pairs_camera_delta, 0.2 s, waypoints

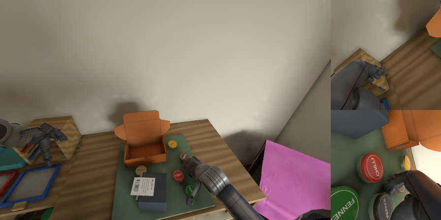R 138 310 639, 32 59 74, -66 -42 62, 69, tips 15 5 125, 23 88 126, 6 90 125, -10 40 66, -21 39 59. L -415 152 495, 0 83 56, 19 55 -81, 96, tips 15 12 123, 21 -106 124, 4 -106 125, -13 -107 122, -28 -104 102. Base. Camera 644, 0 -83 -56

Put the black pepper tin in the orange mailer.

R: position x=+0 y=+0 z=+1 rotation rx=+0.6 ry=+0.1 rz=+0.1 grip=+1 thumb thumb_x=+0 thumb_y=+3 thumb_z=+0 index index_x=+1 index_y=-2 index_z=+0 middle middle_x=+0 middle_y=-4 middle_z=+0 ring ring_x=+0 ring_y=+0 ring_z=+0 little little_x=+0 little_y=+0 little_z=+0 | L: position x=+0 y=+0 z=+0 | base forward=+0 left=+0 turn_left=+0.0
